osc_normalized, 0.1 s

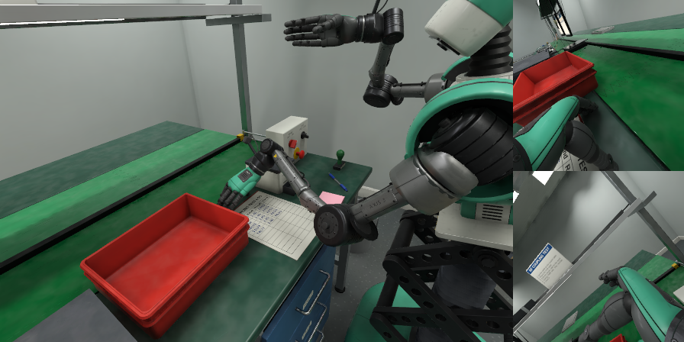R 457 58 1280, 44 89 -6, 90 -44 7, 96, tips 15 -12 123, 21 106 124, 4 106 125, -13 107 122, -28 104 102. L 639 185 775, 33 -2 -94, -24 -97 -6, 96, tips 15 12 123, 21 -106 124, 4 -107 125, -12 -107 121, -28 -104 102. Camera 102 727 1300, 54 -68 -48, -80 -59 -7

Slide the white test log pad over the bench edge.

[0.000, 0.000, 0.000, 0.000, 0.000, 0.000, -1.00, 0.000, 0.000, 0.000, 0.000, 0.000, 0.000, 0.000, 0.000, 0.000, 0.000, 0.000, 0.000, 0.000, 0.000, 0.000, -0.058, -0.003, 0.000, 0.000, 0.000, 0.000, -1.00, 0.000, 0.000, 0.000, 0.000, 0.000, 0.000, 0.000, 0.000, 0.000, 0.000, 0.000, 0.000, 0.000, 0.000, 0.000]
